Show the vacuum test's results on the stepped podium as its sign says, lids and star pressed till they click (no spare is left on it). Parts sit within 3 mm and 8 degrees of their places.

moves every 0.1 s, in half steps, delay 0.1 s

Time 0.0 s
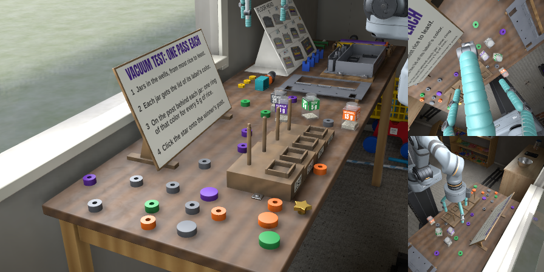C525 R537573601501600500547499588128e582490564

hold
B500504494
B500513480
B500525463
B499535448
B497540441
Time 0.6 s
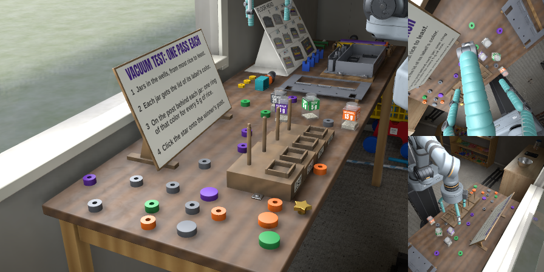C525 R541573604501600500554500584128e583490564

B496539441
B495534448
B495524462
B497512481
hold
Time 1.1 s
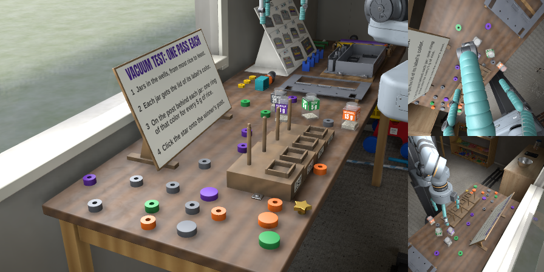C525 R552573606501600500568500573128e587490559

hold
hold
hold
hold
hold
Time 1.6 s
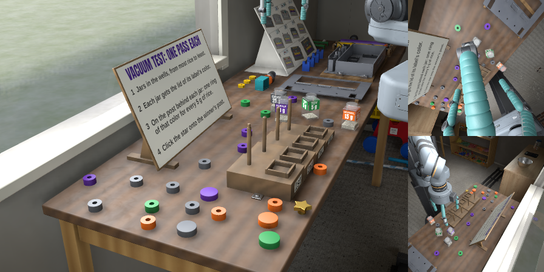C525 R552573606501600500568499573128e587490559

hold
R499500496
R498506491500502500500
R493536483500508500500
R490566477500514500500
R489588472500518500500
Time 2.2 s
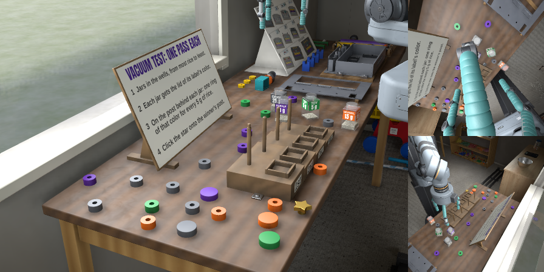C525 R551579604501600500571500570128e586490558

R490596471500520500500
R489600470501520502500
R489600470501520502500
R489598472501520502500
R490594477500520500500
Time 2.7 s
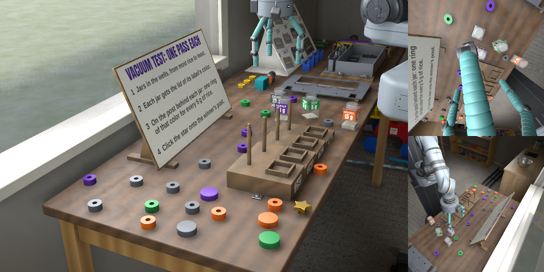C525 R548605595501600500583500556128e579493559

R495574483500514500500
R496548490501506502500
R499522496
hold
hold
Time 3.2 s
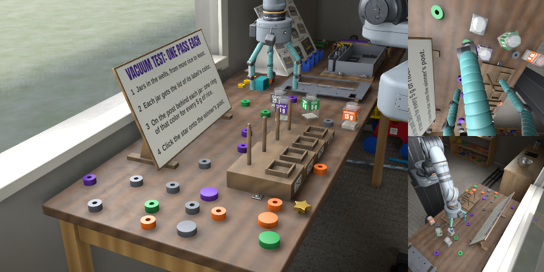C525 R547620592500600500587500549128e571500563

hold
R504488510500502500500
R508478525500504500500
R519488558500510500500
R529506587500516500460
R533522601498518501460
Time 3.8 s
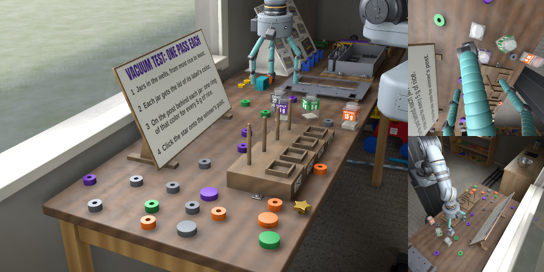C525 R549617598500600500589500545128e574500566

R532530597498518501460
R522532571500512500460
R513530542503506500460
R505518517503502500460
R501506504503502500460
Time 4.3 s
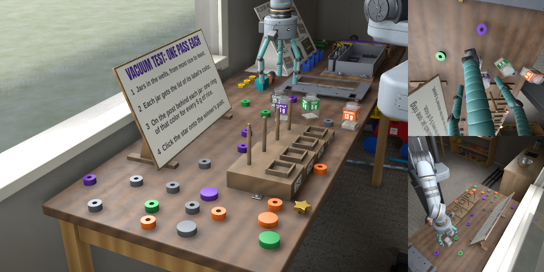C525 R556624619500600499594500534100e578511581

R500500500501500502460
R499498498500500500463
hold
hold
hold
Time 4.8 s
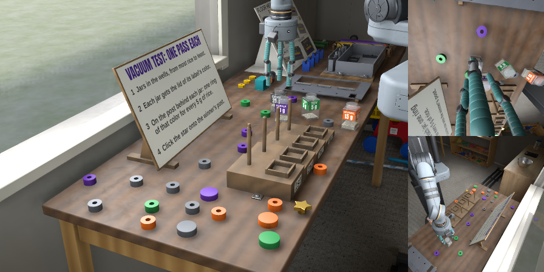C525 R556625620500600500595500533054e578511582

hold
R503514500
R503528500
R503532500
R500528500501500502500
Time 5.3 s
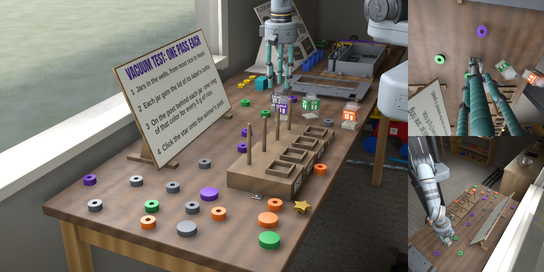C525 R557628620500600500594500533045e578513583

R500516500
hold
R500500500
R500500500500500500483
hold
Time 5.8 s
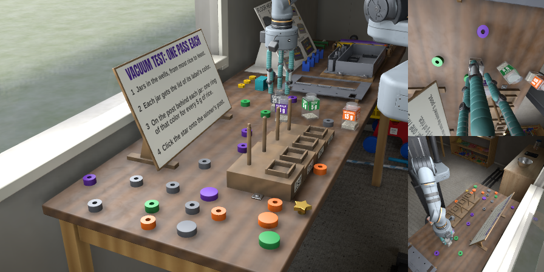C525 R557632620500600500594500533045e577515584

hold
hold
hold
hold
R500496500
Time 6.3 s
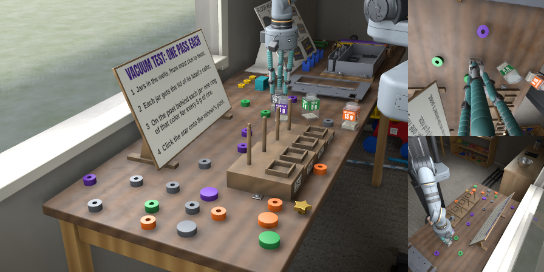C525 R557632620500600500594500533033e577515584

R499480498500500500494
R499458498
R498428489
R497406476
R494400457
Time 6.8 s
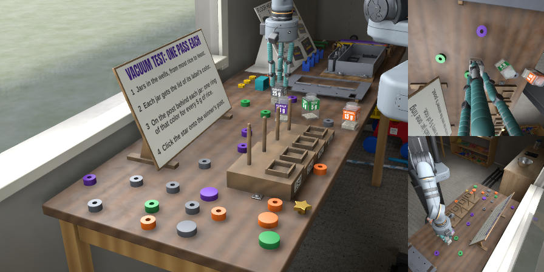C525 R556623619499600500594501533032e579509580

R492406440
R489420421
R487434407
R487450400
R486462393
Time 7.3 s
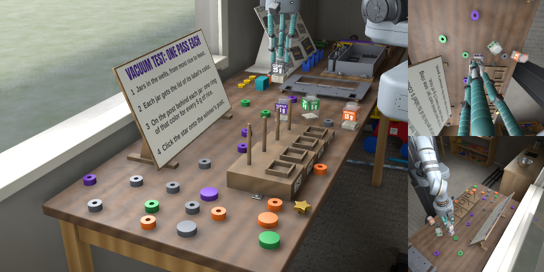C525 R554599602499600501594501533032e583492560

R486474390497498497500
R485482386
R485488386
R485492386
R485498386
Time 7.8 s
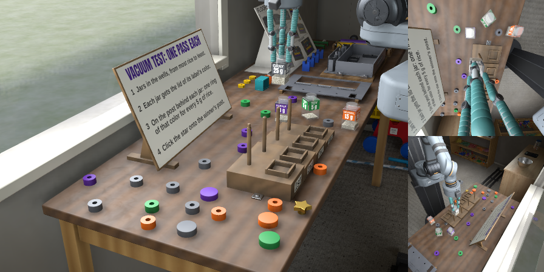C525 R550592572500600501594500534032e585484538

R483502387
R483504387
R484506388
R486510387
R484512388
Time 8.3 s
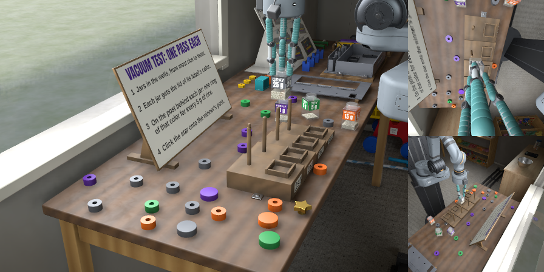C525 R546592542500600501594499533032e586481519

R486516390
R486522390
R486530393
R485540398498498501500
R487558410
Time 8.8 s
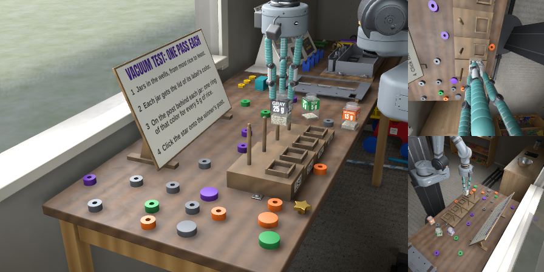C525 R542598512501600501594499534032e582481504

R489570427
R494564457
R497548484e449520484
R500526500e474512491
hold
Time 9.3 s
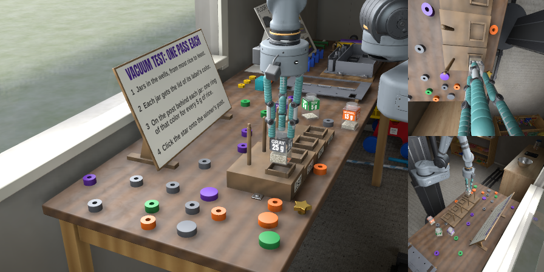C525 R539614496500600500594500535032e565486495

hold
hold
R500506500
R500514500500502500500
R500516500
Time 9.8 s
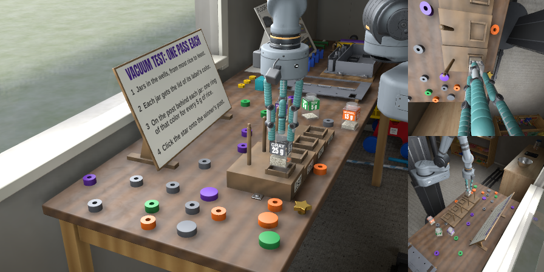C525 R539615496500600500594500534032e563487494

R500516500
R500514500
R500512500
R500508500
hold
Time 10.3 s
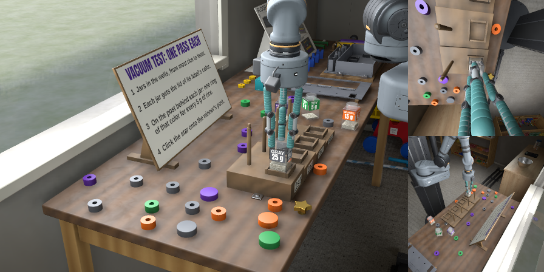C525 R539620496500600500594500534032e559489494

hold
R500500500500500500513
hold
hold
hold
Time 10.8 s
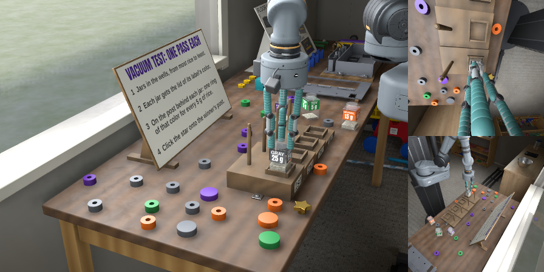C525 R539620496500600500594500534036e559490494

hold
hold
R500498500
R500484500
R503470503e536484492
R514468519e546484494
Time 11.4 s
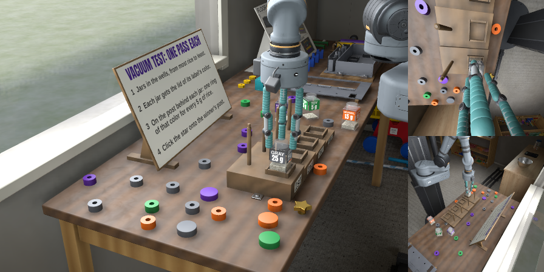C525 R539619496500600500594500534045e560489494

R529476536e545488500
R541486552e541494507
R547494562e536498514
R554500567e531500523
R562504576e529504533
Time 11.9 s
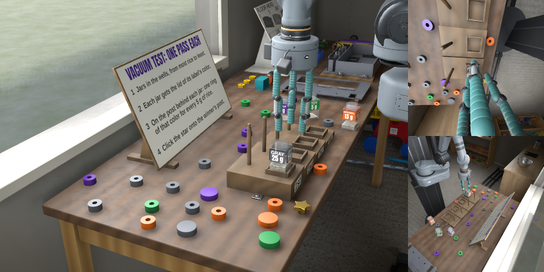C525 R547613506499600499594501534045e572486496

R568506587e528506544
R569508591e530506549
R569510591503500497500e528512550
R569512591e528516550
R572512591e535520552
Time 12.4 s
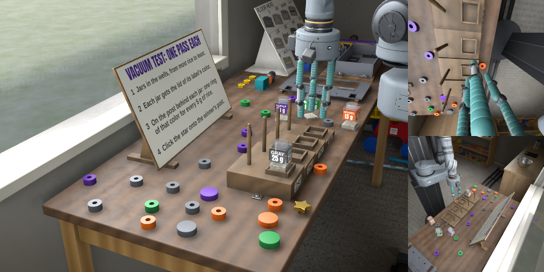C525 R565615529499600499594502534045e580487508

R571512592e535522552
R569512591e532520557
R569514591
R571516592
R569516591
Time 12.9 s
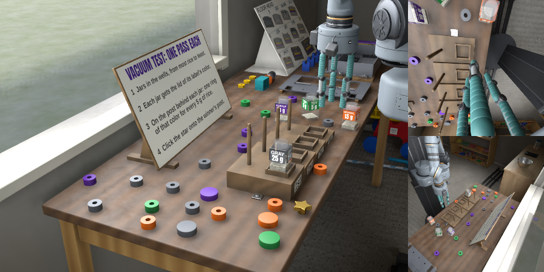C525 R583618553499600499594501534045e589492524

R569516591
R568518587
R562520579
R544520559
R527516537
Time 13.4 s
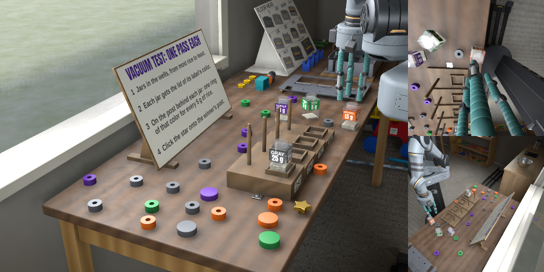C525 R602623576499600499594501534045e599499544

R513508515
hold
hold
hold
R496514498
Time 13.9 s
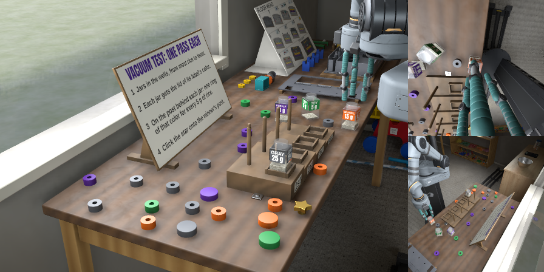C525 R606625581500600500594500534046e601501548

R495528497
R497532497
R500526500
R500516500
hold
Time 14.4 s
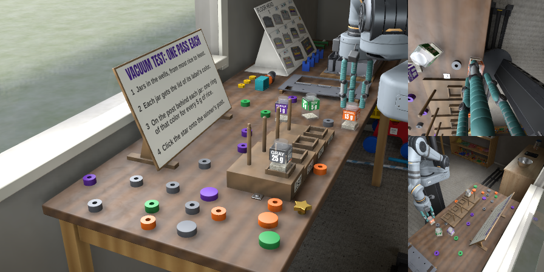C525 R605631580500600500594500534045e601505551

hold
R500500500500500500482
hold
hold
hold
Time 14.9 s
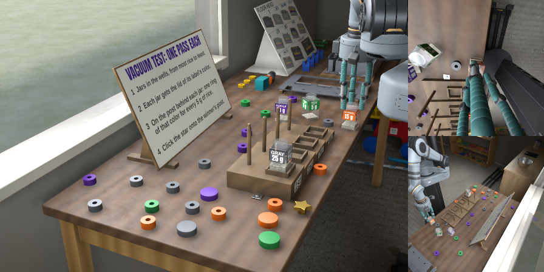C525 R605632580500600500594500534040e601506552

hold
hold
R500500500500500500491
hold
R500496500
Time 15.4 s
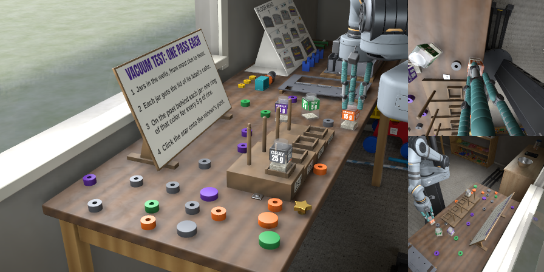C525 R605632580500600500594500534034e601506552

R499484498
R492468491
R471458467
R450454443500498500500
R437462425500496500500
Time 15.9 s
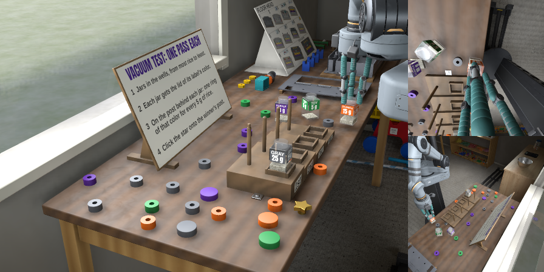C525 R602626578500600500594500534034e599501546

R431472419499496498500e461472422
R430480418497496500500
R429484416498496501500
R429488416498496501500
R429490416498496501500
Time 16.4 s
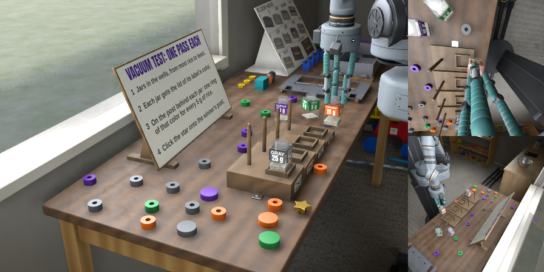C525 R584618556500600501593499537034e589493526

R427490415498496501500
R427490415498496501500
R427492417498496501500
R429494419498496501500
R431498422
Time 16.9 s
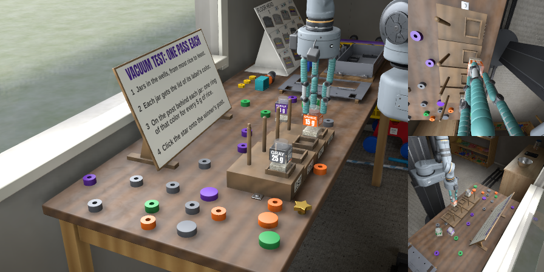C525 R565615533501600501592499540034e580490508

R438502429498498501500
R458510452e482512471
R477514477
R493510492
hold
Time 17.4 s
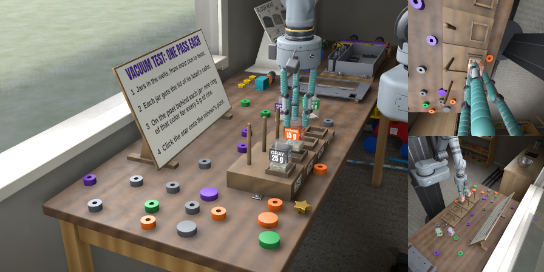C525 R551617518501600501591499542034e574492498

hold
hold
R501506502500496500500
R503514500500494500500
R502518499
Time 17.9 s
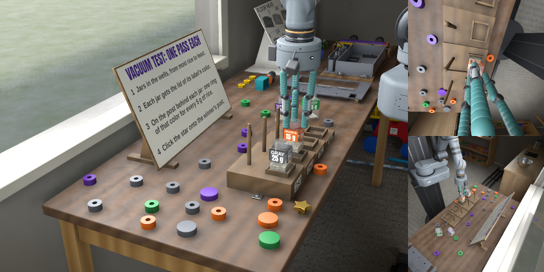C525 R551618518500600500590500543034e574492498

R500516500
R500514500
R498512501
R498508501
hold
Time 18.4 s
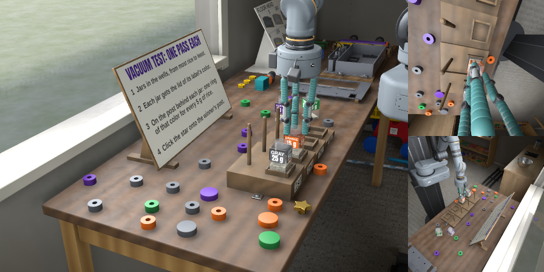C525 R552622518500600500590500544034e571495500

hold
R500500500500500500511
hold
hold
hold
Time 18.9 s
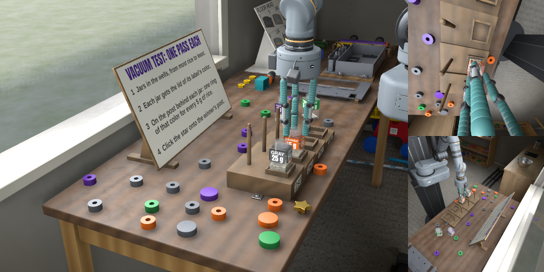C525 R552622518501600500590499544040e571495501

R500496500
R500484500
R500470503
R503466527
R504470555
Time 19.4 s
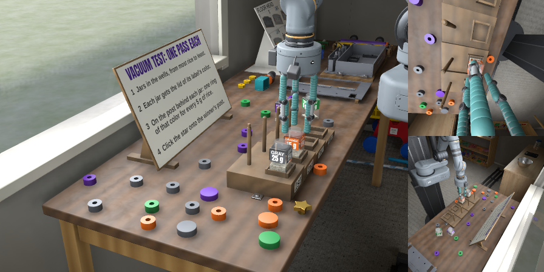C525 R551619518500600500590500544045e573493499

R506480585
R506490604500502500500
R507496611
R508498612500502500500
R508500612
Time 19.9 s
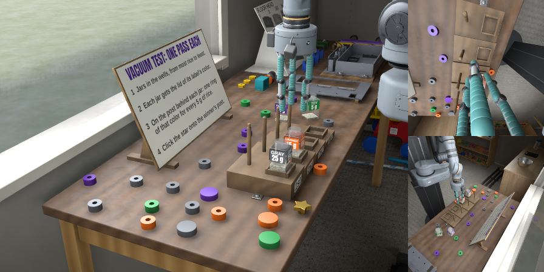C525 R553614541500600500590500543045e574492512

R508502612501502502500
R507506611
R507508611503502500500
R507510611502504499500
R507514611
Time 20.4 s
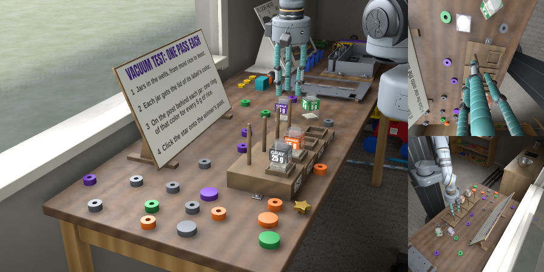C525 R555615571500600500591500542045e573498534

R507524608501502502500e501546579
R508534600
R504538568
R501536537
R498520513
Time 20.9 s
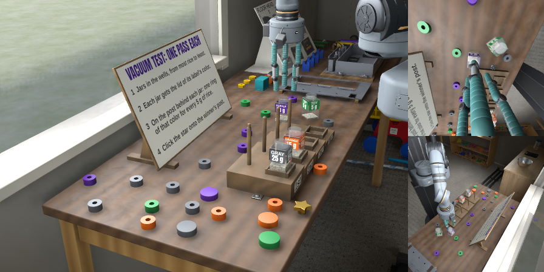C525 R557622597501600499592500540045e573510555

R498506501
hold
hold
R500514500
R500528500
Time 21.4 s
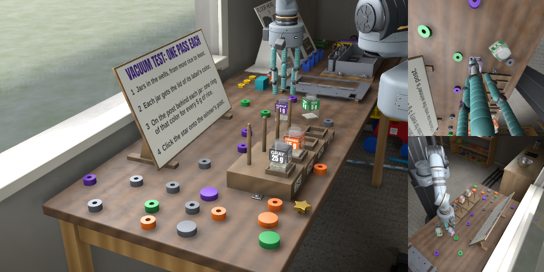C525 R557625599500600500592500540045e573512557

R499532498
R500526500
R502516499
hold
hold
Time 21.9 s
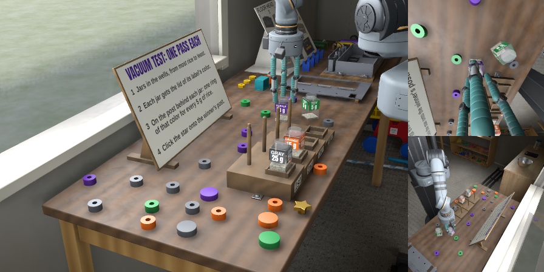C525 R557632599500600500592500540045e572516559

R500500500500500500482
hold
hold
hold
hold
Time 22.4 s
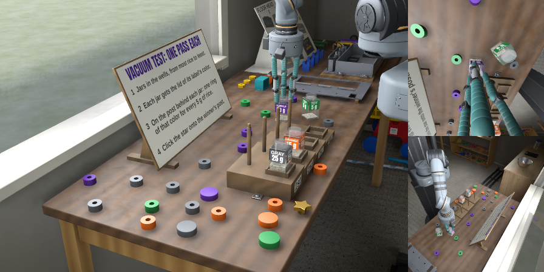C525 R557632599500600500592500540033e572516559

hold
R500496500500502500494
R500480500
R499458498500500500500
R501428492
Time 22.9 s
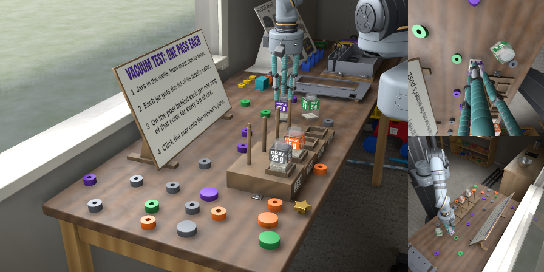C525 R557629599500600500592500539032e572515558

R503404482
R504398465500502500500
R505404448499504498500
R506420425
R507442408497502500500
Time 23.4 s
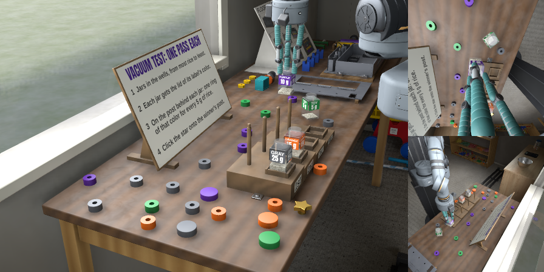C525 R558604590500600501592500538032e576499545

R509464396497502500500
R511484389499504498500
R513502387
R511514389497502497500
R510530393496502498500e508496437
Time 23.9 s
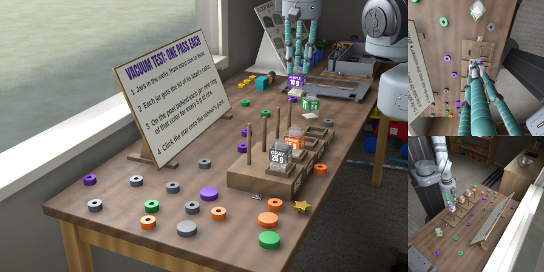C525 R561598562500600501593500536032e581488521

R509546401497504500500
R508568421
R506582444500502500500
R503574470
R502552490
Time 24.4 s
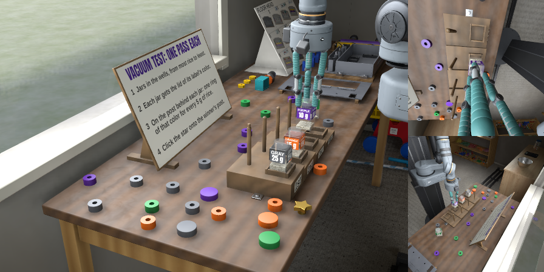C525 R563615540500600500594500534032e580490512

R502524499
R500506500
hold
hold
R501508502
R503514500
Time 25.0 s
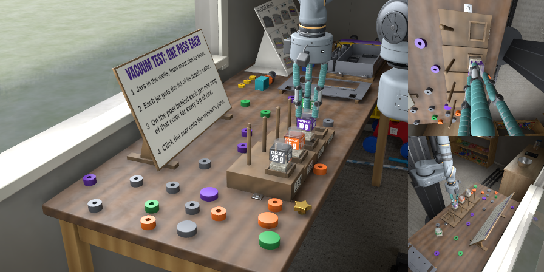C525 R563620540500600500594500534032e577493516

R500516500
R500516500
R500516500
R500514500
R500508500
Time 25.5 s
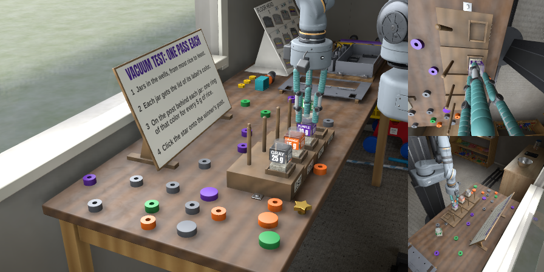C525 R563624540500600500594500534032e576496519

hold
hold
R500502500499498498513
hold
R500502500500500500500
hold
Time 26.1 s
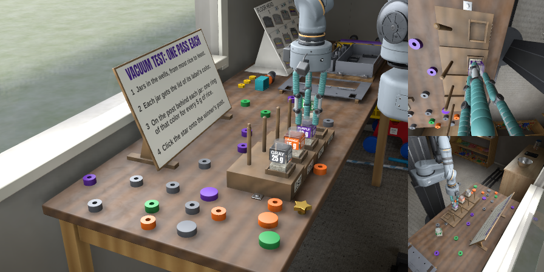C525 R563625540500600500594500535036e575497520

hold
hold
R500492500
R500476500
R502468511
